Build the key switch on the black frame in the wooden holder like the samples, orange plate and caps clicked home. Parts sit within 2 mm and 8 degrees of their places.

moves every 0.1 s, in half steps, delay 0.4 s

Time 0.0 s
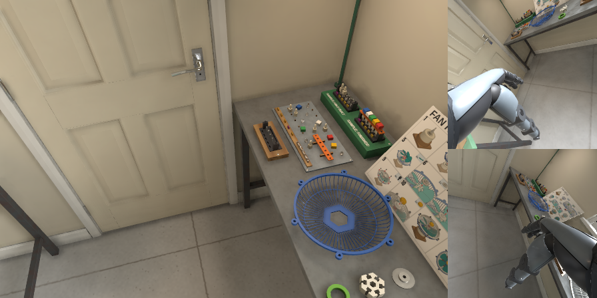C546 R475676237500600500547500588096t517487622i529606624m506607625r482607621e475667134 L371673259499600501452500412096t517513622i529394623m506393625r482393621e318695203

hold
B502500501
B508500504
B516500509
B525500514
B533501519
B540501523
L499502503 B546501525
R499500503 B552501527
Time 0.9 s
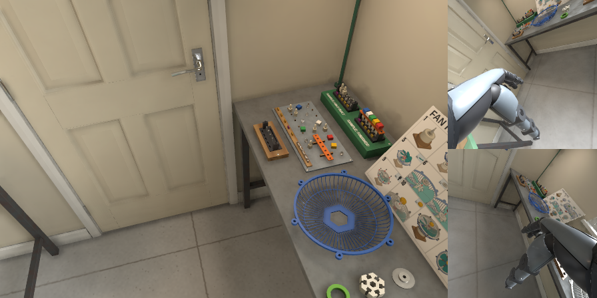C546 R475675242500600501546499589096t517487622i529606624m506607625r482607621e476667138 L371672263500600501453501412096t517513622i529394623m506393625r482393621e319695205

B558502531
R500502504 B563502534
B566502535
B568502536
B571503539
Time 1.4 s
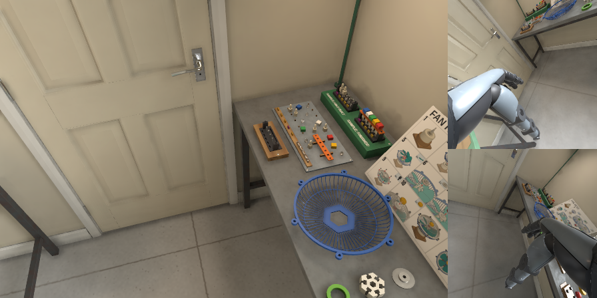C546 R476675279500600501536499593096t517487622i529606624m506607625r482607621e488667177 L370672288499600501463501407096t517513622i529394623m506393625r482393621e324695227

B572503539
B571503538
R498500501 B570503536
B568502535
B565502533
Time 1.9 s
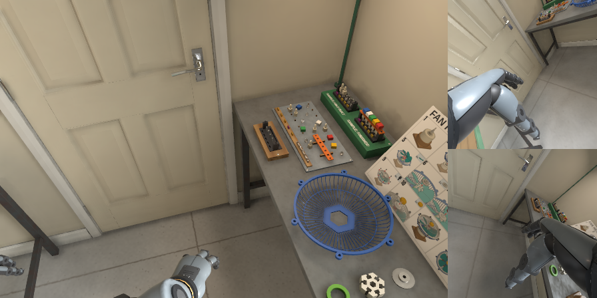C546 R472676324500600501524499597096t517487622i529606624m506607625r482607621e496667219 L365672319499600501475500403096t517513622i529394623m506393625r482393621e328695249

B561502533
B557502532
B551502527
B544501522
B537501518
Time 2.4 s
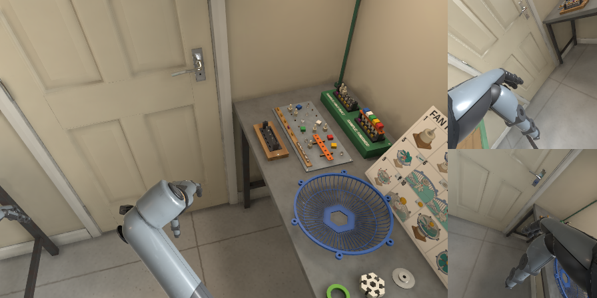C546 R459676376500600500509500600096t517487622i529606623m506607625r482607621e499667280 L355673355499600500490500401096t517513622i529394623m506393625r482393621e328695283

R504496494 L502496495 B530501515
R502498495 B523501512
B514501506
B507500502
B505500497
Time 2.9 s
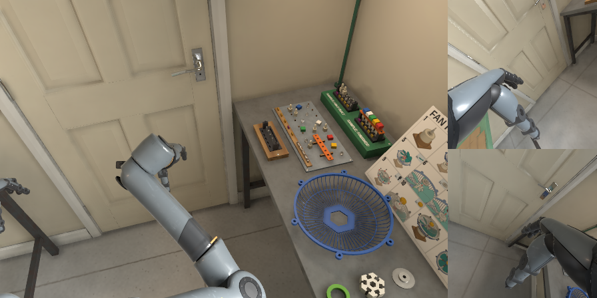C546 R450676403500600500501500600096t517487622i529606623m506607625r482607621e497667308 L347673374499600500498500400096t517513622i529394623m506393625r482393621e327695298

B509500489
B518500479
R503504505 B527500468
L502504510 B535499458
B541498448
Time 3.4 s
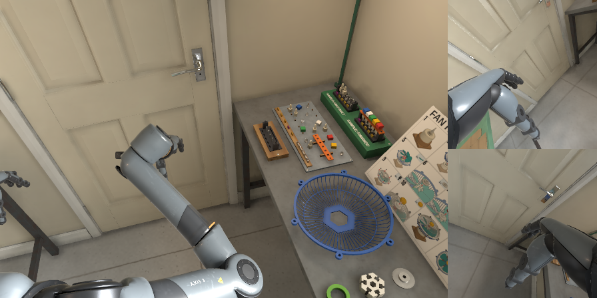C546 R448675409500600501500499600096t517487622i529606623m506607625r482607621e497667318 L346672379499600501499501400096t517513622i529394623m506393625r482393621e326695305

R504500500 B547497440
B553497434
L503500501 B558496429
B562495425
R503502501 B567495420
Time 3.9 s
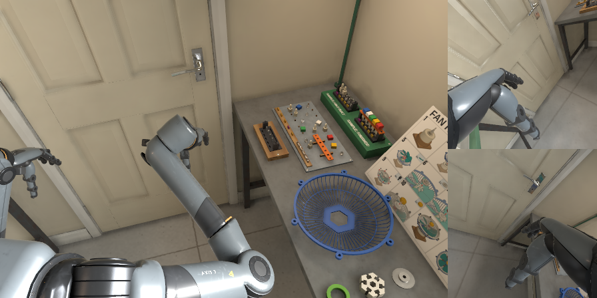C546 R472675418500600501516499599096t517487622i529606623m506607625r482607621e505667320 L366672405499600501483500402096t517513622i529394623m506393625r482393621e335695335

B569494419
B570494417
B569494418
B570494421
B568494422
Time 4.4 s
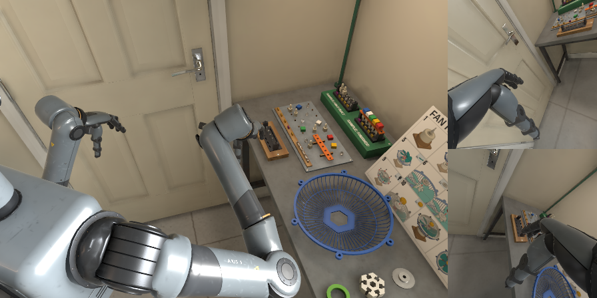C546 R510675423500600500540500592096t517487622i529606623m506607625r482607621e516667320 L404673437500600501459500409096t517513622i529394623m506393625r482393621e353695372

B565495426
B561495431
B557496435
B552496441
R497498499 B546497450
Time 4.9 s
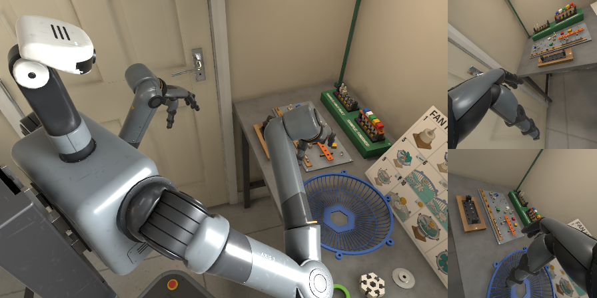C546 R557676416500600500566500575096t517487622i529606623m506607625r482607621e531667316 L461673462500600501433500426096t517513622i529394623m506393625r482393621e392695416

B540497456
B532498465
L495498498 B524498473
B516499483
R495496503 L494498501 B508499492
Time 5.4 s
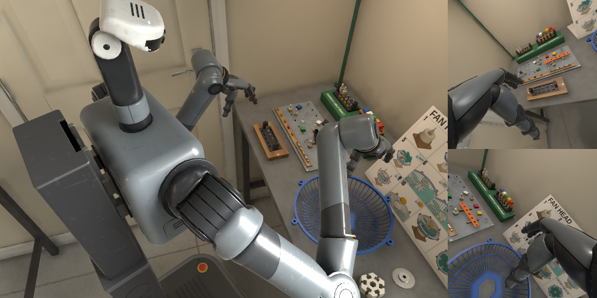C546 R590676402500600500581500558096t517487622i529606623m506607625r482607621e542667310 L507673468500600501418500443096t517513622i529394623m506393625r482393621e431695440

hold
hold
hold
R501500497
hold
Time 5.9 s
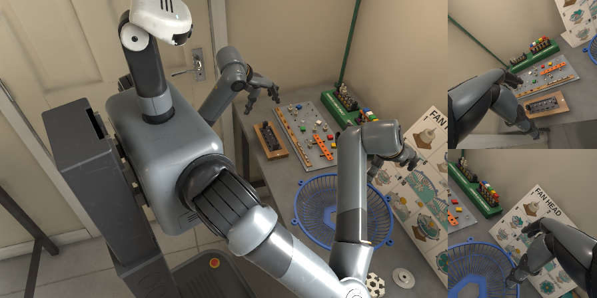C546 R600676397500600500585500552096t517487622i529606623m506607625r482607621e546667308 L522673469500600501414500449096t517513622i529394623m506393625r482393621e448695447

hold
hold
hold
hold
B500500500
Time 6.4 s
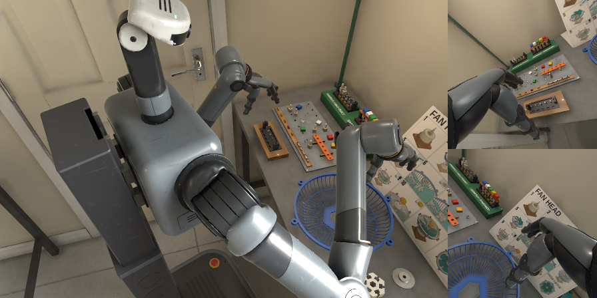C546 R600676396500600500586500552096t517487622i529606623m506607625r482607621e546667308 L521673469500600501414500449096t517513622i529394623m506393625r482393621e447695447

hold
Lr501511501
Lr504542495
Lr505563468
Lr504552450
Lr501525456
hold
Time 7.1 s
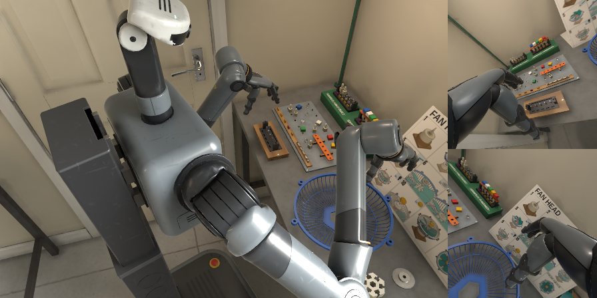C546 R600675396500600500586500552096t517487622i529606623m506607625r482607621e546667307 L521673469500600501414500449096t517513622i529394623m506393625r482395621e447695447

Lr500501493
Lm500501500r500499495
L508506498500502500500t500494502i499506501m500506500e495498509
L522514494500506500500t500489502i499511501m500512500e489496523
L533522491500510500500t500488502i499511501m500512500e491496524
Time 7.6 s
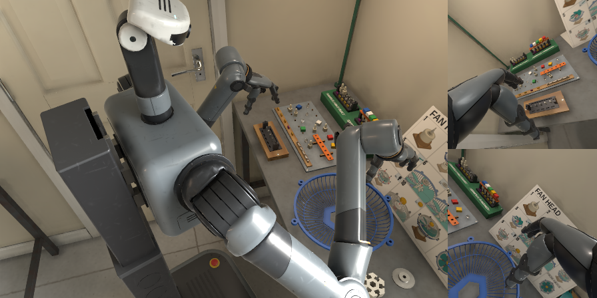C546 R600675396500600500586500552096t517487622i529606623m506607625r482607621e546667308 L521673469500600501414500449096t517513622i529394623m506393625r487461571e447695447

L541526489500512500500t500488500i499512500m500512500e499498512
L549530486500512500500t500490499i499512500m500512500
L556534482499514498500t500491499i499511500m500512500
L558538483499516498500t500489500i499511500m500512500
L558538483501516497500t500487500i499512500m500512500e510496511
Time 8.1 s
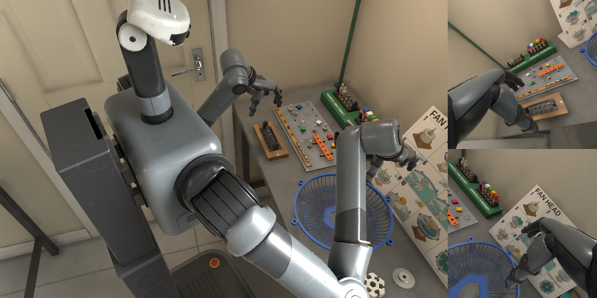C546 R599675396500600500586500552096t517487622i529606623m506607625r482607621e546667308 L525675468500600501412500453083t517503624i528405625m506404625r487460567e446694451

L555534485501516497500t500488500i499512500m500512500e507490530
L549532486500514500500t500490500i499512500m500512500e507488530
L541528489499512498500t500491500i499512500m500512500e510492515
L535524490499510498500t500491500i499506500m500505500
L529518491499508498500t500490500i500505500m500505500
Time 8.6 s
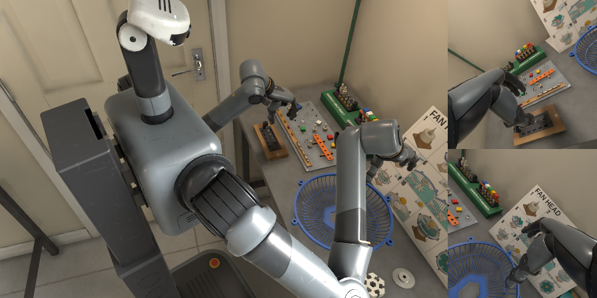C546 R600676396500600500586500552096t517487622i529606623m506607625r482607621e546667308 L542686463500600501406500467044t517484624i526424625m506424625r487460567e449693454

L523512493500506500500t500498499i500504499m500503499r500500499
L513508496t499500500i500502500m500503500r500501500
L505504497t500501500i500501500m500501500r500500501
L500500500501500497500t500495499i500502499m500501499r500500499
Lt500498500i500499500m500501500r500499500
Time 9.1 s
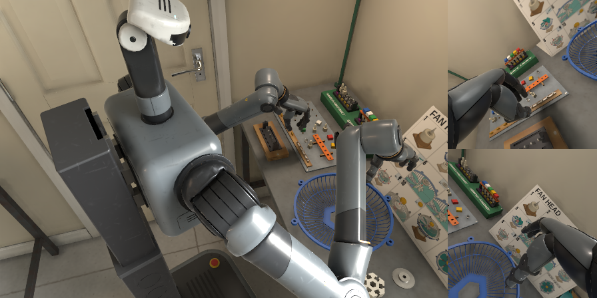C546 R600676396500600500586500552096t517487622i529606623m506607625r482607621e546667308 L551692460500600501403500475020t517472624i525437625m506436625r487460567e452692456

Li500500499m500501500
L500500500t500497500i500501500m500502500r500500499
Lt500499500i500499500m500499500r500500501
Lt500498500i500500501m500501500r500501500
Lt500500501i500499500m500498500r500500501
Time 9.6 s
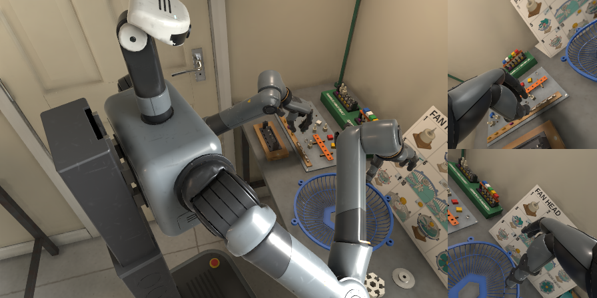C546 R600675396500600500586500552096t517487622i529606623m506607625r482607621e546667308 L553693460501600501403501477013t517469623i525439624m506439624r487460566e453692456

L503510501
L509528500499500498500
L514552502500500496500
L519572502
L518580500500502496500
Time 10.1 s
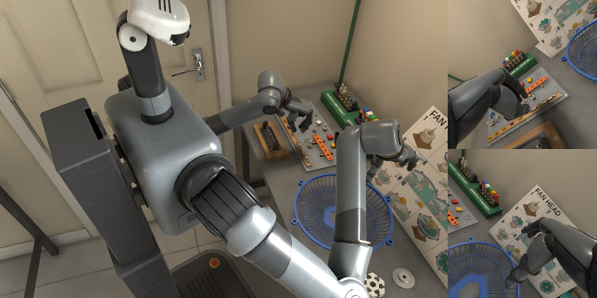C546 R600675396500600500586500552096t517487622i529606623m506607625r482607621e546667308 L553693460501600501403501477012t517468624i525439624m506439624r487460567e453692456

L513576500
L509556500501500497500
L504530500501500497500
L500510500
hold
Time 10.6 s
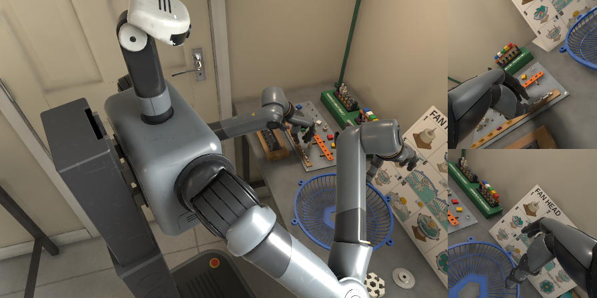C546 R600675396500600500586500552096t517487622i529606623m506607625r482607621e546667308 L558711460504600501403504478013t517468624i525439624m506438624r487460567e448693454

hold
hold
hold
L501504502
L501508502502498499500
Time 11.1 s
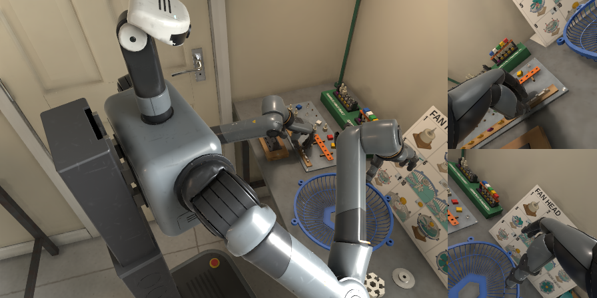C546 R600675396500600500586500552096t517487622i529606623m506607625r482607621e546667308 L558715460505600502403505478013t517468624i525439624m506438624r487460567e447694453

L501510502
L500510500
L500510500
L500508500
hold
hold
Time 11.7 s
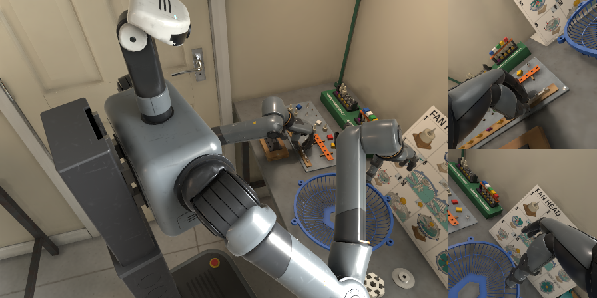C546 R600675396500600500586500552096t517487622i529606623m506607625r482607621e546667308 L559717461505600502403505477013t517468624i525439624m506438624r487460567e446694453

hold
Lt500493499i500503500m500504500
hold
Li500503500m500504500
Lt500496500i500504500m500504500
Lt500501500m500504500
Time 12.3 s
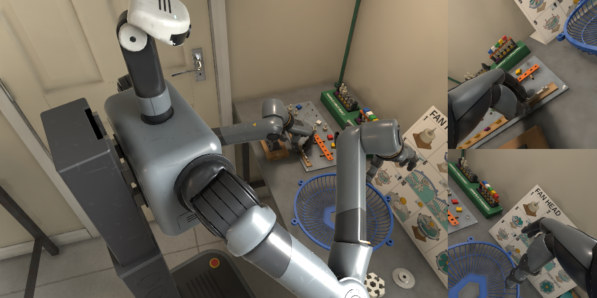C546 R600675396500600500586500552096t517487622i529606623m506607625r482607621e546667308 L559718461505600502403505477013t517468624i525439624m506438624r487460567e446694452

Li500504500m500505500
Lt500498499i500499500m500500499
Lt501492498i500501499m500500499r500500498
Lt501489497i500502499m500501499r500500497
hold
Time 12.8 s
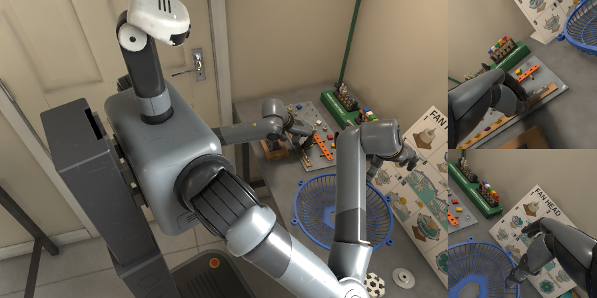C546 R600675396500600500586500552096t517487622i529606623m506607625r482607621e546667308 L559718461505600502403505477003t517463624i524444624m506444625r487460567e446694452

Lt501492498m500503499r500500497
Lr500500497
L500498500r500500497
L500492500r500500497
L500484500
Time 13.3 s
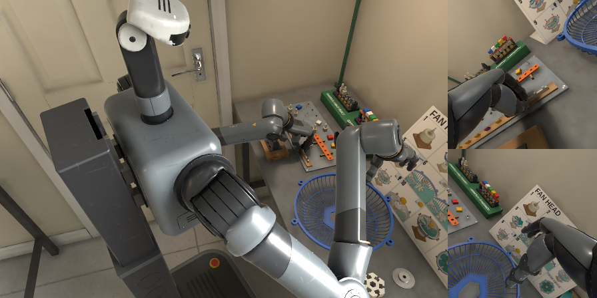C546 R599675396500600500586500552096t517487622i529606623m506607625r482607621e546667308 L559718461505600502403505477001t517461623i524444624m506444624r487460564e446694452

L500474500r500499497
L493472508
L478476519
L459482535r500499498
L440484551
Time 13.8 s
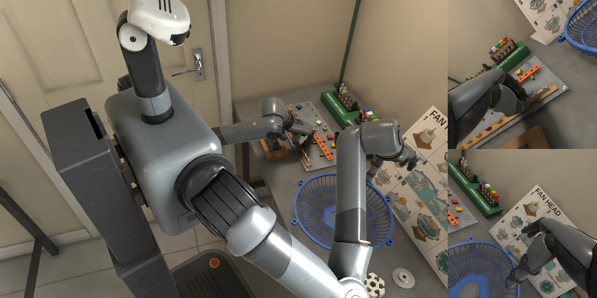C546 R600676396500600500586500552096t517487622i529606623m506607625r482607621e546667308 L559716461505600502403505477000t517461623i524444624m506444624r487459560e447694453

L429484560
L426486564
L435492555
L449496542
L468498526
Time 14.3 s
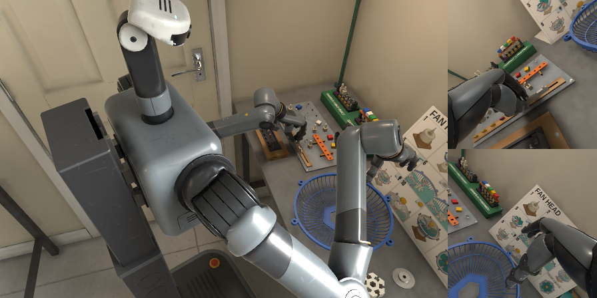C546 R600676396500600500586500552096t517487622i529606623m506607625r482607621e546667308 L551711468505600503403506477000t517460623i524444624m506444624r487458557e440693456

L486504513
hold
hold
hold
hold
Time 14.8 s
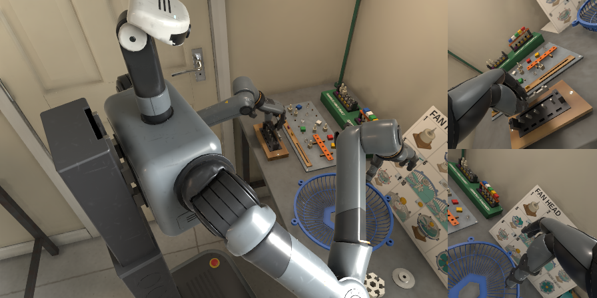C546 R599675396500600500586500552096t517487622i529606623m506607625r482607621e546667308 L535709480505600502403506477000t517460623i524444624m506444624r486458556e426692459

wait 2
L499504498
L499508498497500499500
L499510498496502497500
L498510501
L498512501499502498500
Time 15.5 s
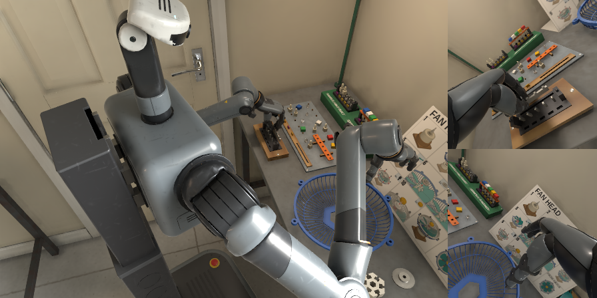C546 R600675396500600500586500552096t517487622i529606623m506607625r482607621e546667308 L535709481505600502403505477000t517460623i524444624m506444624r486458556e426692458

L497512499498502496500
L499510498498502496500
L499510498499502498500
L500510500499502498500
L500512500
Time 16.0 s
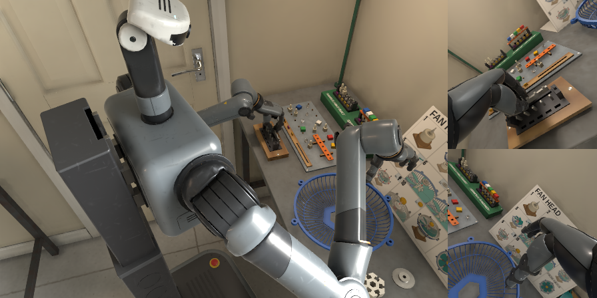C546 R600675396500600500586500552096t517487622i529606623m506607625r482607621e546667308 L535712481506600500403506478000t517460623i524444624m506444624r486458556e425692458

L500510500
hold
Lt501495499r500499500
Lt501496499m500502499r500500501
Lr500500502
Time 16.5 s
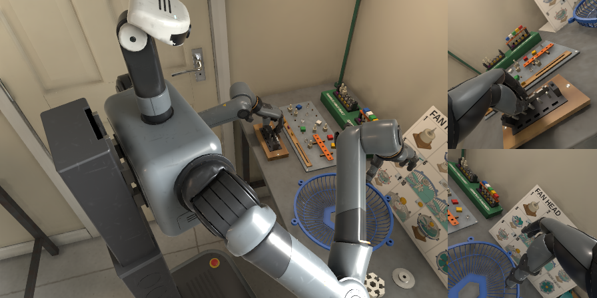C546 R600675396500600500586500552096t517487622i529606623m506607625r482607621e546667308 L535715480508600499402508480000t517460623i524444624m506444624r486458556e423692457

L500500500
Lm500503499
hold
hold
hold
hold
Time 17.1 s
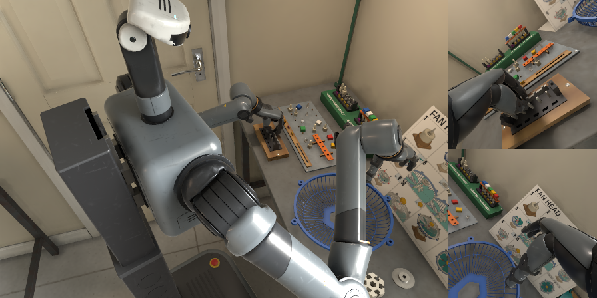C546 R600675396500600500586500552096t517487622i529606623m506607625r482607621e546667308 L535716480508600499402508480000t517461624i524444624m506444624r487458558e423692457

Lt500497499i500502499m500502499
Lt500499500i500501500m500501500
Lt500501500i500499500m500499500
Lt500502500i500498500m500498500
Lt500502500i500498500m500497500
Lt500502500i500498500
Lt500502500m500499500
Lt500502500i500501500
Lt500502500i500501500
Lt500502500
